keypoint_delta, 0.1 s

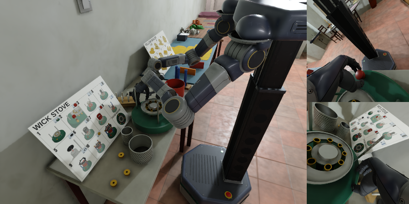R -93 631 873, -1 100 -1, -80 -2 -60, 39, tips 15 20 124, 21 74 125, 4 75 125, -12 75 122, -28 77 109. L 81 615 749, 0 100 0, -99 0 -12, 28, tips 15 -26 124, 24 -69 126, 6 -68 126, -10 -43 56, -22 -42 51. Base. Camera 700, -3 59 80, 100 4 0

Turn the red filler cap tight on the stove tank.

R501507502502500503495500497t497497500i500500499m500500500r500500500l500501499 L500500500497500485502500516t500504500i500497500m500496500r500501502l501501501 B500500500
